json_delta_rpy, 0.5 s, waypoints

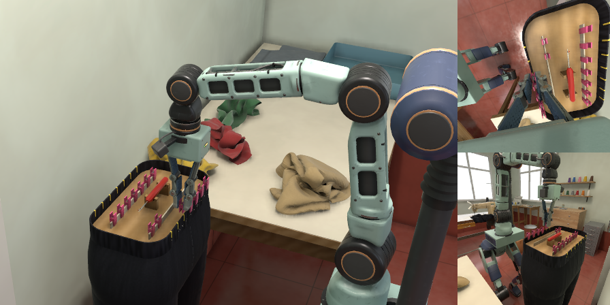R 439 35 1041, 1 0 -100, 100 3 1, 11. Base. Camera -48 1117 1868, 29 -81 -51, -93 -37 6

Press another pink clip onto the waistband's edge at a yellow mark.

{"arm": {"position": {"x": -3.5, "y": -0.6, "z": -1.8}, "rotation": {"roll": 0.0, "pitch": 0.2, "yaw": 0.0}, "grip": 0.00}, "base": {"forward": -0.2, "left": 0.0, "turn_left": 0.0}}
